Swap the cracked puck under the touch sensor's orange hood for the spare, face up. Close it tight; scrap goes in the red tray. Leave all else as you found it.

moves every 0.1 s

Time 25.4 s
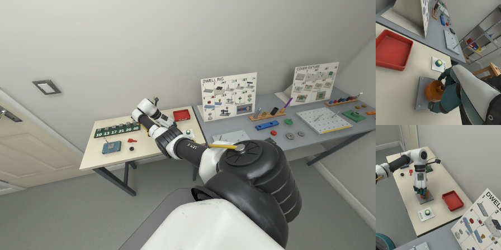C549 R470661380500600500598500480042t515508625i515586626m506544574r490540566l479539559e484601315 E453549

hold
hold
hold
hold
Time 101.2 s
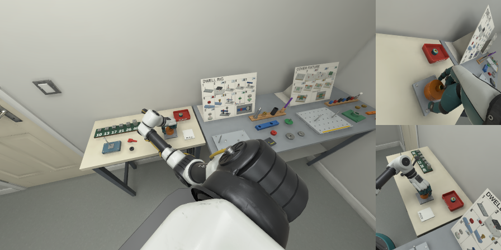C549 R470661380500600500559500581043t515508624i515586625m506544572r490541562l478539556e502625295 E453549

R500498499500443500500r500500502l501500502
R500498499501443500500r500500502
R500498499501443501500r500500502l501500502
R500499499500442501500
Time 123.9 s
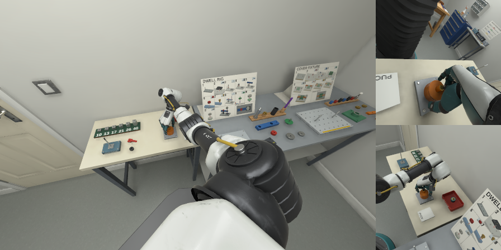C549 R470662380499600500449499414042t515508625i515586626m506544574r490540566l479539559e505598330 E453549

hold
Rt500501500i500499500
Rt500511500i500490500
hold
R500497498500501500500t500510500i500490500
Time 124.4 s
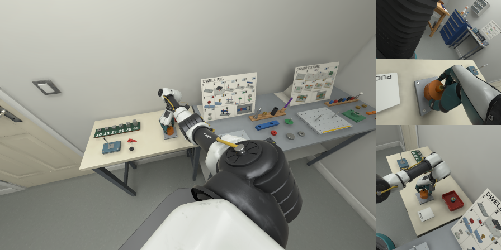C549 R470662380500600500448500414033t515514625i515579626m506544574r490540566l479539559e505598330 E453549

Rt500504499i500495499
R500498498500503500500t501519497i502480496m500500497r500500498l500500498
R500498498501515500500t503533491i504467490r500500497
R501498498501529500500t503537489i504464488m500500497l501500497
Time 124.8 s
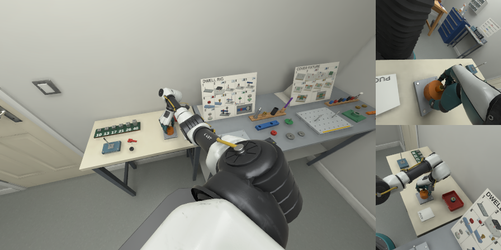C549 R470662380500600500442500419030t515515624i516577625m506544572r490540564l478539558e508601329 E453549

R501498498501538500500t503540488i504462487m500500497r500500497
R501497498500545500500t504539488m500500497r500500497l501501498
R500497498500552500500m500500497l501501498
R500498498500555501500m500500497r500500497l500500498
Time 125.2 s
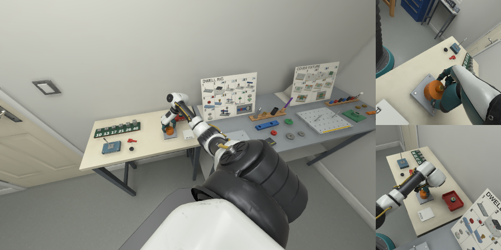C549 R470662380501600500410501456029t511516624i519577626m506544569r490540561l479540555e528612321 E453549

R500498497500557501500t509538488m500500497l500500498
R500498497500555501500t511539488m500500497r500501497l500500498
R500498498500554500500
R500498498501554500500t513538488i500462486m500500497l500501498
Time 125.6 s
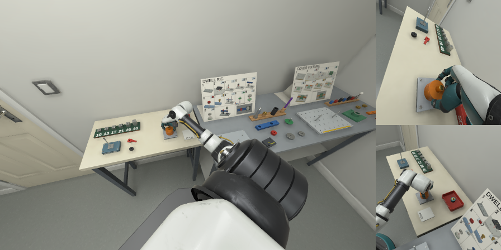C549 R469662379500600499404500529029t510517624i520577626m506544566r491540558l479540553e540620309 E453549

R500498497501556499500m500501498r499501498
R500497497501557499500
R500497498500558499500t508537488i505463488m500501499r499501499l500501499
R499497498501558499500t505536489i506464489r500502499
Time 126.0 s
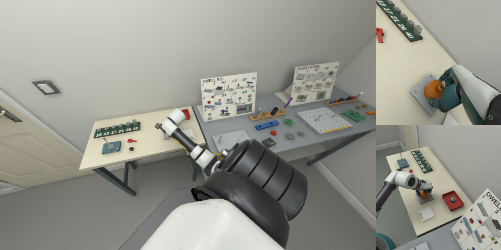C549 R470662380500600499450500586030t518517625i513577625m506545563r490542556l478541551e529629295 E453549

R499497497501559499500t503535489i506465489
R498497497501559499500i506466490
R498497498500559499500t501534490
R498497499500558499500t501534490i505465489
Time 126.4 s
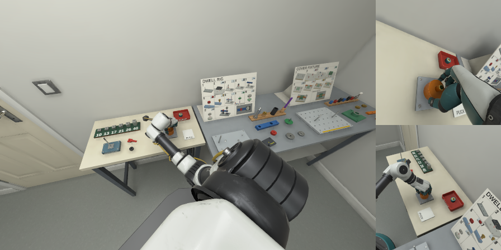C549 R470662380499600500535501594030t518517624i515578625m506545563r490543556l478542551e509628292 E453549

R498497499500558499500t502535489i504463488
R499497499500558499500t505536489
R500497498499558499500
R501496497499544499500t509535490i506465489
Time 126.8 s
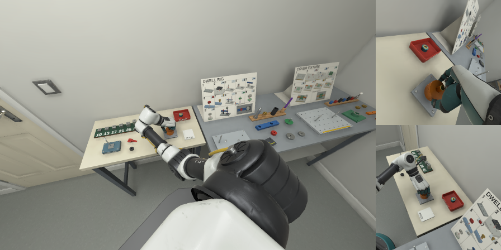C549 R470662380499600501590501543029t508517624i514577625m506545563r490543556l478542551e493618302 E453549

R500496497499523499500t515533491i506466490
Rt519532492i503467491
Rt521532491i501467490
Rt521533491
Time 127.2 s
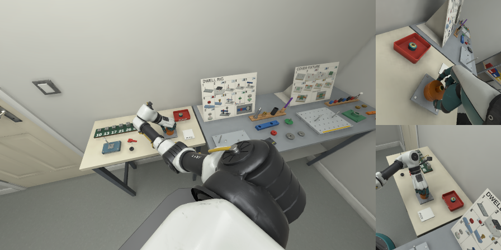C549 R470662380500600500597500526028t505518623i519577626m506545563r490543556l478542551e490614305 E453549

Rt515522496i500476494
Rt503505500i499495499
Rt499499500i499502500
Rt499497500i499504500
Rt501492499i499506500m500500501r500499501l500500501
